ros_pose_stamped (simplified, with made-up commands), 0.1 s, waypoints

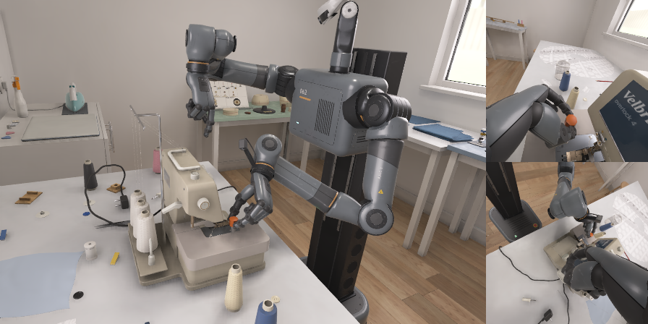R 521 -89 1068, 22 -52 -83, -16 82 -55, 0, tips 35 77 95, 30 110 121, 6 40 65, -13 38 60. L 514 190 875, 72 -5 -69, 7 -99 14, 6, tips 17 -31 123, 25 -62 124, 6 -45 64, -14 -43 56. Base. Camera 849 767 1312, -47 -79 -38, -87 49 6
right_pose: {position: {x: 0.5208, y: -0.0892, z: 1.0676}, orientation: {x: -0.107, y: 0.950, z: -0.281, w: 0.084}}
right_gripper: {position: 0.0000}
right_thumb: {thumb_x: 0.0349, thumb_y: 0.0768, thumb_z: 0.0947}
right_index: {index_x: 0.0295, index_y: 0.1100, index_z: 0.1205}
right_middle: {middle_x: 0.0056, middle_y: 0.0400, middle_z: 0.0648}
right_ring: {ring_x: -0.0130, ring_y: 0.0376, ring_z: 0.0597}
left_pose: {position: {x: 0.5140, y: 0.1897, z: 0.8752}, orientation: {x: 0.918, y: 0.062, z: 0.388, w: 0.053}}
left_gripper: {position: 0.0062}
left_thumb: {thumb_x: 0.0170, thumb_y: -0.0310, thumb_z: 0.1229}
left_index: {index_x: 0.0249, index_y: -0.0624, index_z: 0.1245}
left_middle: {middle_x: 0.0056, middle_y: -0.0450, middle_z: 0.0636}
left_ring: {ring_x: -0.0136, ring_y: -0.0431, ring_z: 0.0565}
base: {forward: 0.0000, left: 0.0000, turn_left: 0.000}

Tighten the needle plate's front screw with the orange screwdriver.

right_pose: {position: {x: 0.5202, y: -0.0888, z: 1.0675}, orientation: {x: -0.107, y: 0.950, z: -0.281, w: 0.084}}
right_gripper: {position: 0.0010}
right_thumb: {thumb_x: 0.0349, thumb_y: 0.0767, thumb_z: 0.0943}
right_index: {index_x: 0.0294, index_y: 0.1096, index_z: 0.1206}
right_middle: {middle_x: 0.0056, middle_y: 0.0399, middle_z: 0.0657}
right_ring: {ring_x: -0.0128, ring_y: 0.0377, ring_z: 0.0596}
left_pose: {position: {x: 0.5116, y: 0.1816, z: 0.8741}, orientation: {x: 0.920, y: 0.009, z: 0.384, w: 0.075}}
left_gripper: {position: 0.0000}
left_thumb: {thumb_x: 0.0208, thumb_y: -0.0428, thumb_z: 0.1200}
left_index: {index_x: 0.0239, index_y: -0.0499, index_z: 0.1209}
left_ring: {ring_x: -0.0135, ring_y: -0.0432, ring_z: 0.0565}
base: {forward: 0.0002, left: 0.0000, turn_left: 0.000}
